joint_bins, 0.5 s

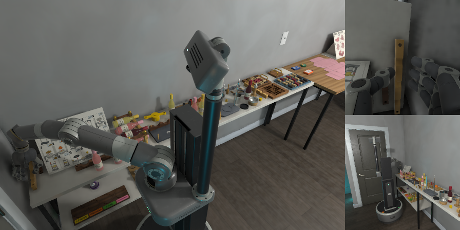R joints 41 68 -11 45 2 71 -75, 642 -535 880, 20 0 -98, 98 1 20, 33, tips 0 -29 175, 30 27 178, 0 27 178, -30 27 178. Torso joints 776. Base. Camera 313 567 1906, -39 -68 -62, -86 50 -1

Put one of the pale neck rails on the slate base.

128 131 129 127 129 126 128 55 128 128 128 128 128 128 128 128 128 128 128 128 128 128 128 128
